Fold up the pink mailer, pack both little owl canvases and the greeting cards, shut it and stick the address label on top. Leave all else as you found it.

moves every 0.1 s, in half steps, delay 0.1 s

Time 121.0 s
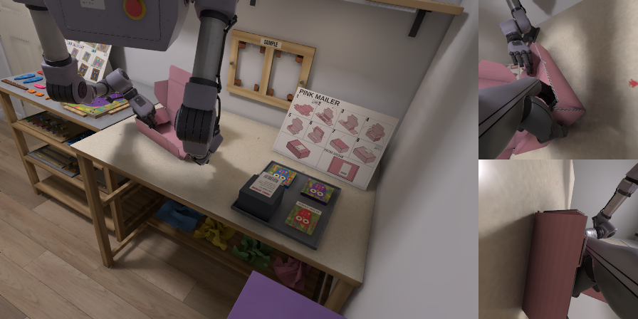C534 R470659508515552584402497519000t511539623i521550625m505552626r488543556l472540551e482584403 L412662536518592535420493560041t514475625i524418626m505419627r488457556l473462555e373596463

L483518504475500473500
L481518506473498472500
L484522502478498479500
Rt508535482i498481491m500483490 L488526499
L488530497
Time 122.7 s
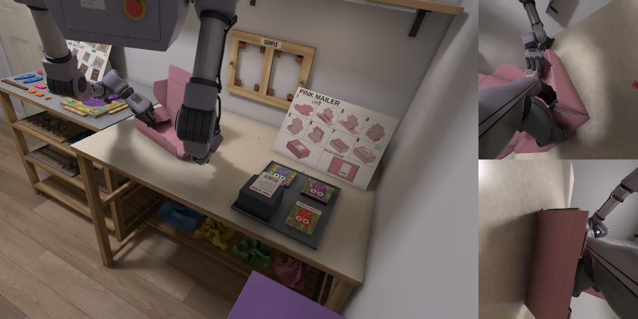C534 R469659509514552584402497518000t511539623i521551626m505554626r488543556l472540551e482584403 L411661537531592524421512560048t512481625i524418625m505419627r488456556l473462554e370594470

Lr500501499l500499498
L492496499
hold
L494496499l500499499
hold
L494496501492500487500
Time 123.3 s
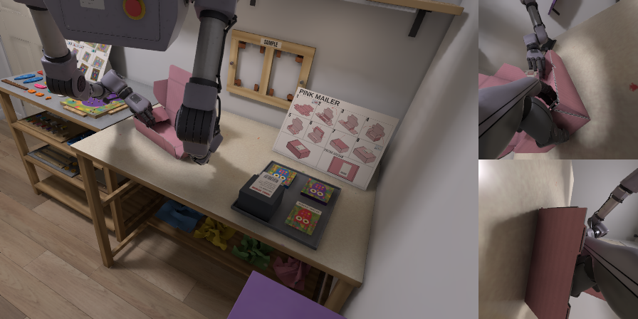C534 R469659509514552584402497518000t511539623i521551626m505554626r488543556l472540551e482584403 L411661536532592522421513559049t512482625i524418625m505419627r488456556l472460551e370594470

L494496501490500487500
L494496501492498487500
hold
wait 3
Lt509457485i499510501m500512499
hold
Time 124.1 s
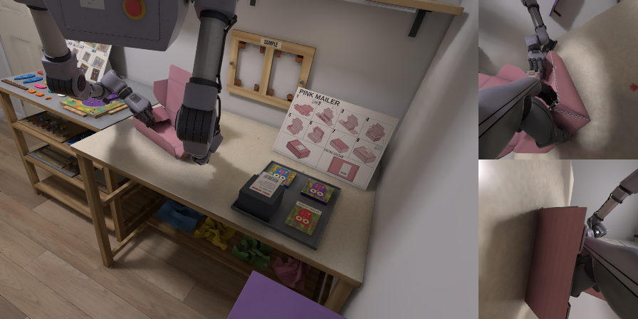C534 R469659509514552584402497518000t511539623i521551626m505554626r488543556l472540551e482584403 L411661536533592522421515559050t512483625i524417626m505418627r488456557l472460551e369594471

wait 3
Lt507458485
Lm500514498
hold
hold
Li500505499m500502498
Li499515499m500514497
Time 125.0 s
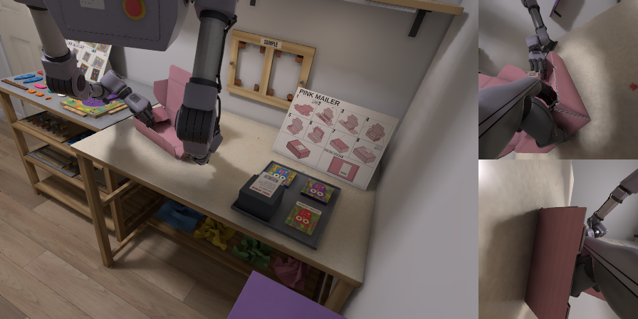C534 R469659509514552584402497518000t511539623i521551626m505554626r488543556l472540551e482584403 L411661536534591522421515560051t512482625i524415627m505417629r488455557l472460551e369594471

hold
hold
Rt510533482m500480488 Lm500513497
hold
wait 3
L496504500495498493500
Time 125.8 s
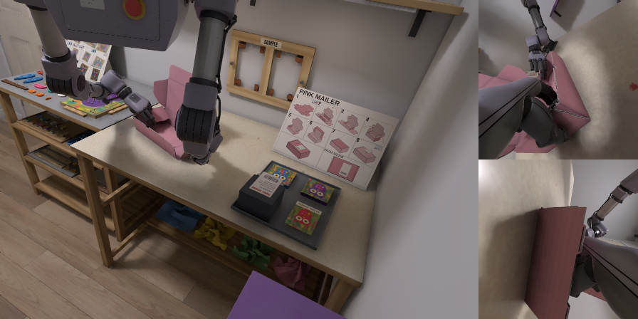C534 R469659509514552584402497518000t511539623i521551626m505554626r488543556l472540551e482584403 L411661536534591522421515560050t512482625i524416627m505417629r488455557l472460551e369594471

L498512498496498498500
L498516498
L498520498
L496522498
L496526498
